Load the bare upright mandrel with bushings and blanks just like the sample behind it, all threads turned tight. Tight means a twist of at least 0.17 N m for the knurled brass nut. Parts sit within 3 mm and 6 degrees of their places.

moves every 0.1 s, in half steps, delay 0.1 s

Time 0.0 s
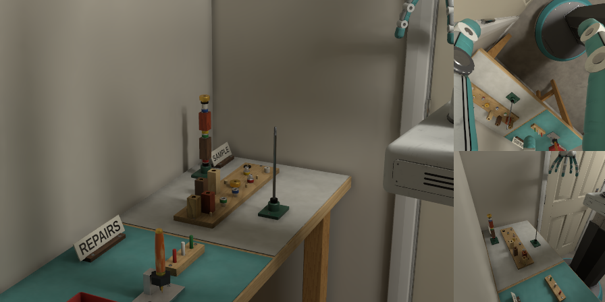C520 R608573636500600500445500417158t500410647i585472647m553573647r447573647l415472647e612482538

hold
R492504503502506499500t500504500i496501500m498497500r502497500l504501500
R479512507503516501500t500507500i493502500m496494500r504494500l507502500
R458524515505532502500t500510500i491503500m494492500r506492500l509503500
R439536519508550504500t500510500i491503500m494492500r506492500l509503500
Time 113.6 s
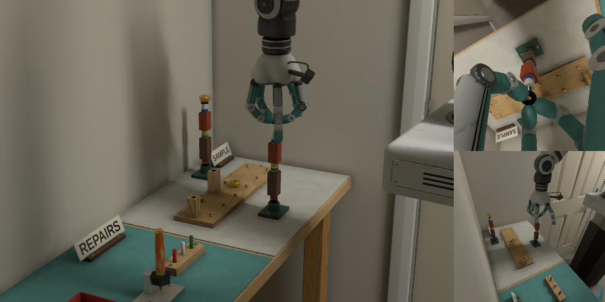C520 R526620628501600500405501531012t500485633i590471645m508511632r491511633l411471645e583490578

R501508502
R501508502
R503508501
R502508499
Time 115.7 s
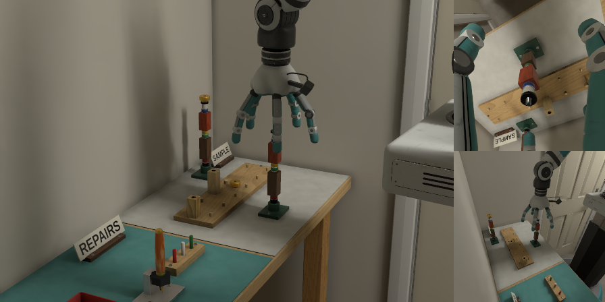C520 R525626629500600500405500531157t500413648i585472646m551570648r449569648l414472646e580491581

Rr499502499
R503490501t500506499i497501500m499498499r502498499l504501500
R502468499t500510499i493502500m497495499r504495499l507502500
R501446502500494500500t500511500i491503500m495493500r505493500l509503500
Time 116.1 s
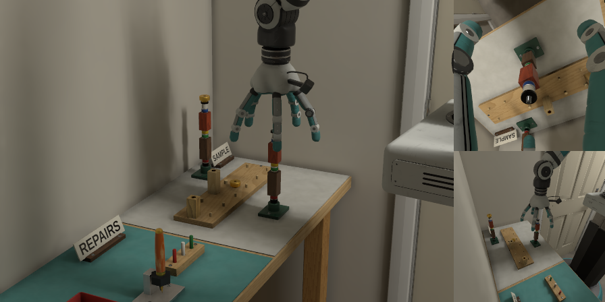C520 R525624629500600500405500531157t500414647i583473647m551571647r449570647l417473647e580491580

R497432510500486500500t500510500i490503500m494492500r506493500l509503500
R485442529500480500500t500507500i490503500m494492500r506492500l510503500
R467470552500474500500t500505500i490503500m494491500r506491500l510503500
R456504568500470500500t500504500i490503500m494491500r506491500l511504500
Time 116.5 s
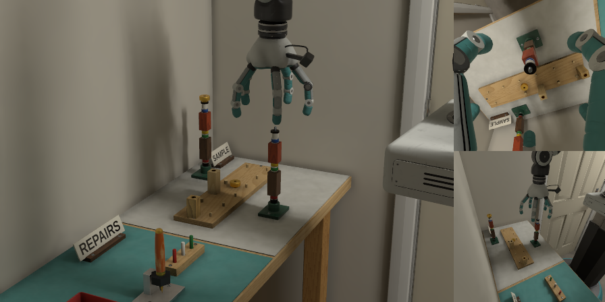C520 R522612633500600500402500520133t500426647i571477647m544561647r456561647l429477647e585489577

R454530575500466500500t500505500i489504500m493491500r507491500l511504500
R457550570500464500500t500506500i489504500m493491500r507491500l511504500
R462564562500462500500t500507500i489504500m493491500r507491500l511503500
R469576551501462502500t500508500i489504500m493491500r507490500l511503500
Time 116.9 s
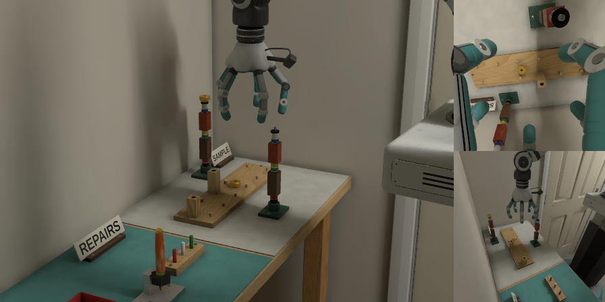C520 R512620648500600500400500493111t500433647i558481647m536550647r464550647l442481647e574498589

R475586543503462501500t500508500i489503500m493490500r507490500l511503500
R480594533503464501500t500509500i489503500m493490500r507490500l511504500
R485600522501464502500t500508500i489503500m493490500r507491500l511504500
R491594516501470502500t500509500i489504500m493490500r507491500l511504500
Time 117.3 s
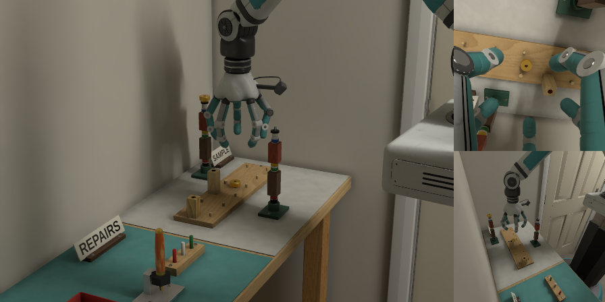C520 R506640657500600500406500465085t500443647i545485647m528539647r472539647l455485647e564511600

R496572508503480501500t500510500i489504500m493490500r507490500l511504500
R501548502503486501500t500511500i489504500m493491500r507490500l511504500
R502528499501492502500t500511500i488504500m493491500r507490500l512504500
R502514499t500511500i494502500m497495500r503496500l506502500
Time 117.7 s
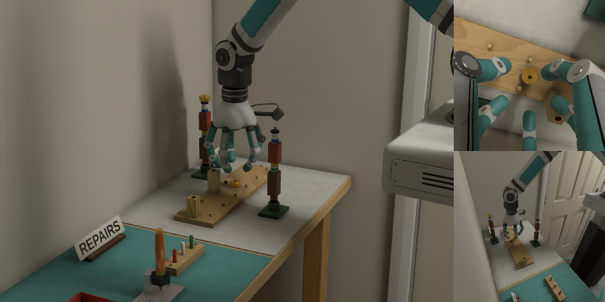C520 R505654659500600500413500452059t500456647i532490647m520528647r480527647l468490647e558522606

R502506499500498500500t500511500i494502500m497495500r503496500l505502500
Rt500511500r502497500l503501500
Rt500503499i497501499m498498499r501498499l503501499
Rt500504498i492503497m494493497r506492497l509502497
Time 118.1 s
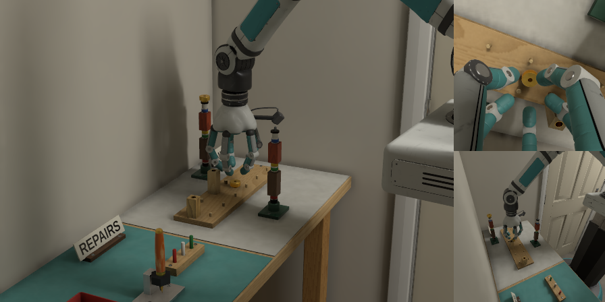C520 R505656659500600500413500450041t500469647i525492647m516522647r484522647l474492647e558523607

Rt500503500i499500500m499499500r501499500l501500500
Ri501500501
R501496497t500503501i503499501
hold
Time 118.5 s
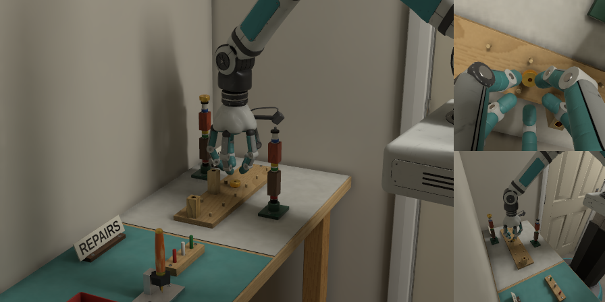C520 R505656659500600500413500450035t500472647i523493647m514520647r485520646l477492646e558523607

hold
hold
R504512499
R504526499500502500500
R502532499
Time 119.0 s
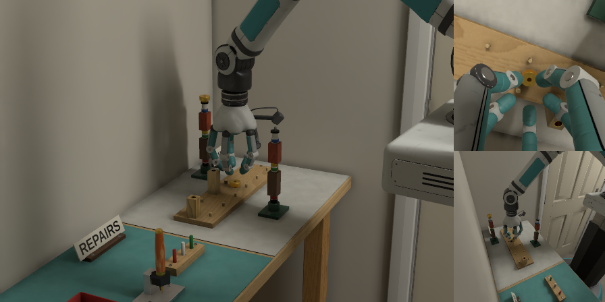C520 R505658659500600500413500451035t500474647i524492647m515521647r485521647l476492647e557525607

R502532499
R502526499
R503518501t500502500i498500500m499498500r501499500l502501500
R503510501t500505500i495501500m497496500r503496500l505502500
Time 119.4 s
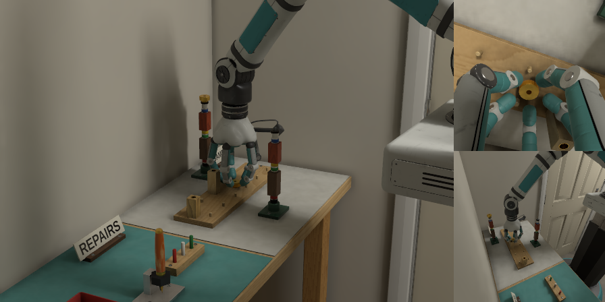C520 R505664659500600500413500451035t500474647i524492647m515521647r485521647l476492647e556529609

R502504499t500505500m497495500
Rt500505500i495502500m497495500r503496500l505502500
Rt500505500i495502500m497495500r503496500l505502500
Rt500505500i495502500m496495500r503496500l505502500
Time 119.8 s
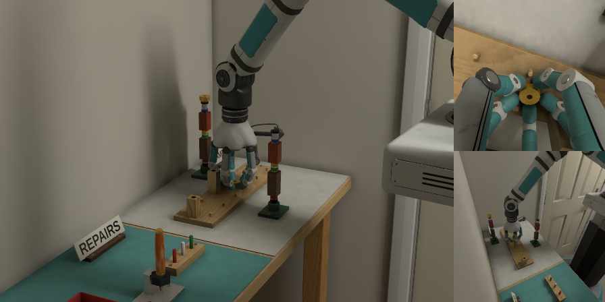C520 R505665659500600500413500451025t500479647i520493647m512516647r488517647l480494647e555529609

Rt500500499i499500500m499499500r503495500l501500500
Rt500502499i497501498m498497498r501498499l504501498
Rt500507496i490503494m494491494r505493495l510503494
Rt500513494i484506491m490486491r509488491l516505491
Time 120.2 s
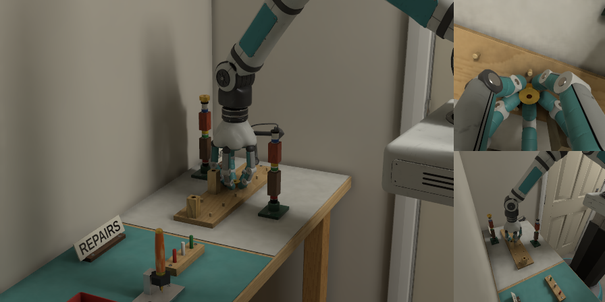C520 R505665659500600500413500451021t500480647i518494647m511515648r489514648l482494648e555529609

Rt500515492i481507489m488483488r511485489l520506488
R502496499t500514493l519505489
R502488499
R502478499500498500500
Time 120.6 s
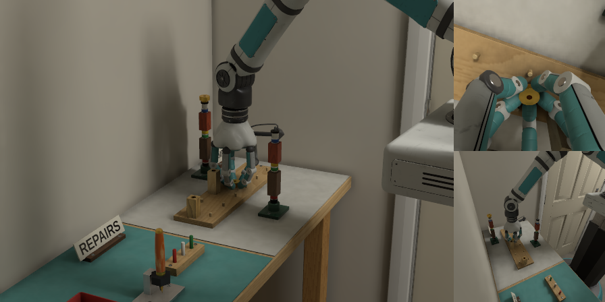C520 R505665659500600500413500451018t500482646i517494646m510514647r490514646l483495647e555529609

R504454499500492500500
R505430496500486500500
R507410491500476500500
R512402485500468500500
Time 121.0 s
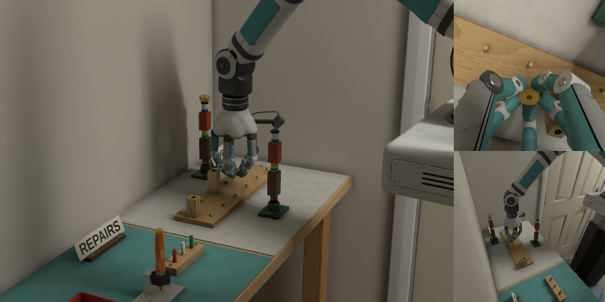C520 R505656658500600500416500446018t500482647i517494646m510514647r490514646l483495647e558523606

R517404477500464500500
R521412469500462500500
R525422462499460498500
R531430455499462498500m490483489l519504490
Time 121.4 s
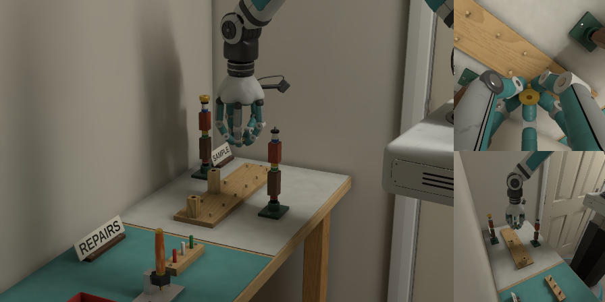C520 R508636654499600501433500426018t500482647i517494646m510514647r490514646l483495647e566508598

R537436447500462500500
R543442441498462501500
R548452432497464499500
R551464427499466498500
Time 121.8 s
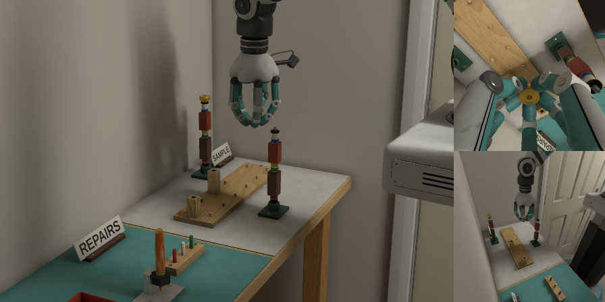C520 R517620641499600500461500408018t500482647i517494646m510514647r490514646l483495647e578493584

R543480436500472500500
R531494455500482500500m490483489l519503489
R518502479
R506502494497498499500
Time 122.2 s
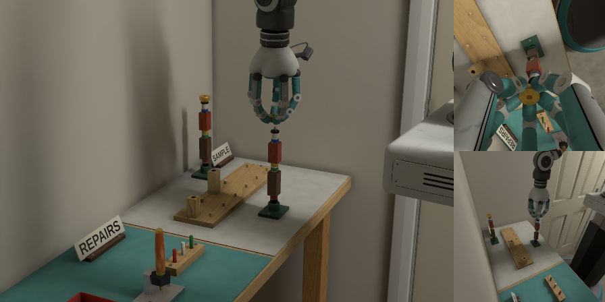C520 R525617628500600501478501403018t500482647i517494646m510514647r490514646l483495647e584489577

hold
R503498501
hold
hold
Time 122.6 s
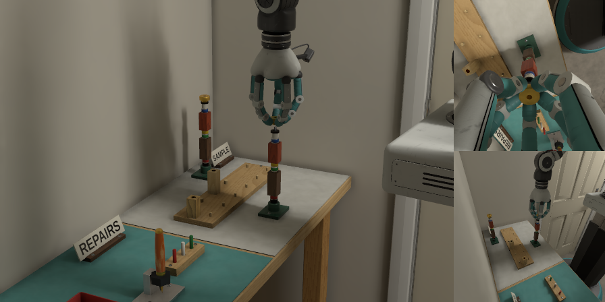C520 R525617628500600500478500402018t500482647i517494646m510514647r490514646l483495647e584489577

R502500499
R500502500
R500504500
R502506499
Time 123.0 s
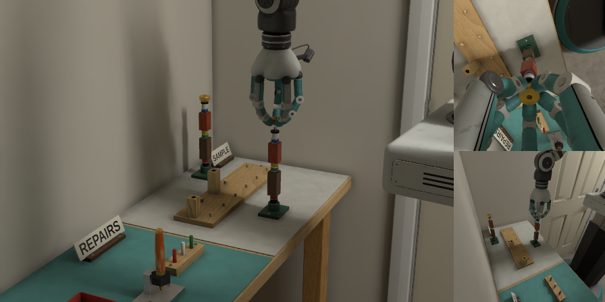C520 R525618628500600500478500402018t500482647i517494646m510514647r490514646l483495647e584489578

R504508499
R502508499m491482489
R503506501
R502508499
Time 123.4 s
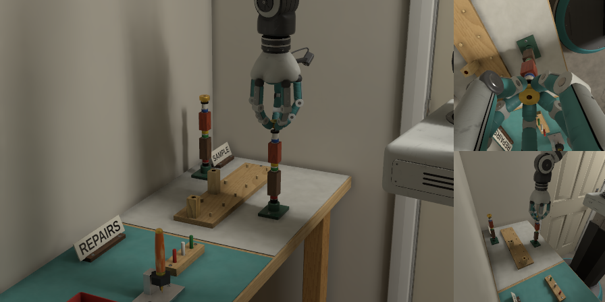C520 R525619628500600500478500402018t500482647i517494646m510514647r490513646l484495647e583489578

R502506499
Rt500514492i482508489m490483489r509487491l519502489
hold
R502500499501500502500
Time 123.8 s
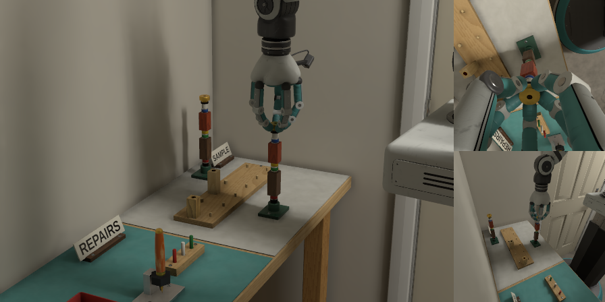C520 R525621628500600500478500402018t500482647i517494647m511513647r491513646l484495647e582490579

hold
hold
R502500499500514500500
R502500499500534500500
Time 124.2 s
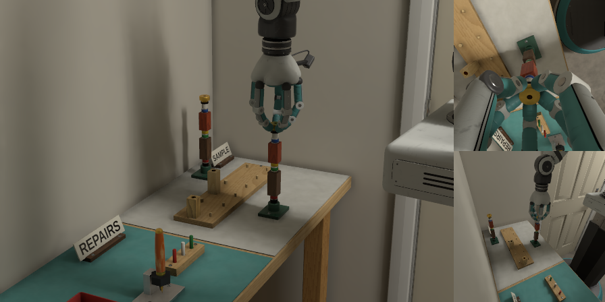C520 R525621628500600500477500403018t500482647i517494647m511513647r491514646l484495647e583490578

R502500499500564500500
R502500499500590500500
R502500499500600500500
R502500499501602502500
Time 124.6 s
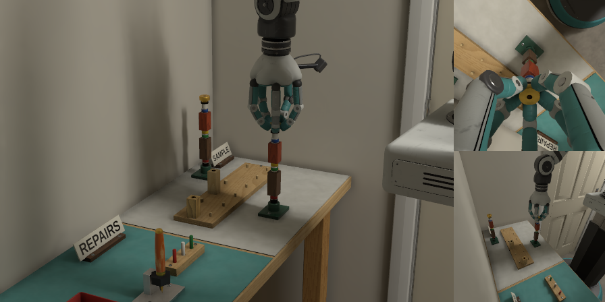C520 R525621628500600500430500428018t500482647i517494647m511513647r491514646l484495647e583490578

R502500499501602502500
R502500499500602500500
R502500499498602501500
R502500499499602503500
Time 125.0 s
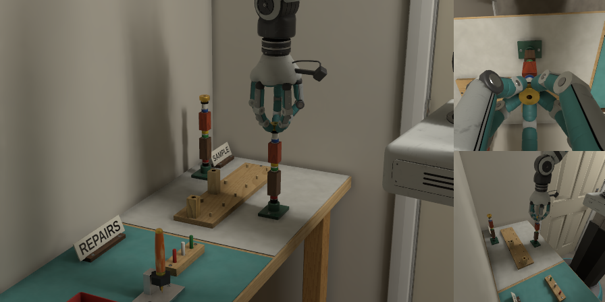C520 R525621629500600501400500498018t500482647i517494647m511513647r491513646l484495647e583490578

R502500499501604502500
R501500497500604500500
R501500497500602500500
R501500497500602500500
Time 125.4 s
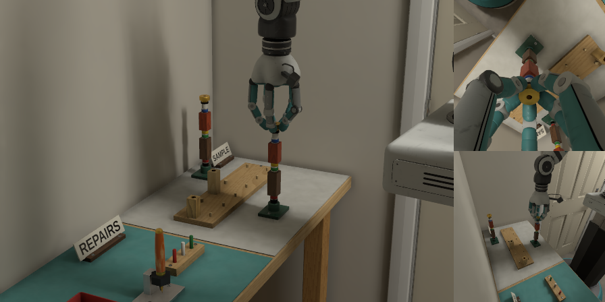C520 R526621629500600500434500575018t500482647i517494647m510513647r490513646l483495647e583490578

R499500498501602502500
R499500498501602502500
R499500498501602502500
R499500498498602501500
